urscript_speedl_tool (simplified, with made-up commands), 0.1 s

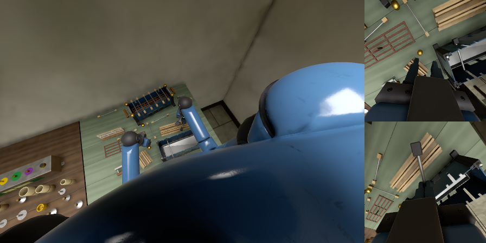R 14 769 371, 0 100 0, 95 0 -30, 6. L -233 768 217, 5 98 20, 97 0 -25, 33. Base. Camera 930, 0 90 43, 100 0 0

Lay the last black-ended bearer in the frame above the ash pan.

right: speedl(in_tool([-0.079, 0.121, -0.021, 0.06, -0.01, -0.67]), a=5)
right: rq_move(255)
left: speedl(in_tool([-0.032, -0.153, 0.030, -0.11, 0.20, 0.65]), a=5)
left: rq_move(164)
set_base([0.000, 0.000, 0.00])
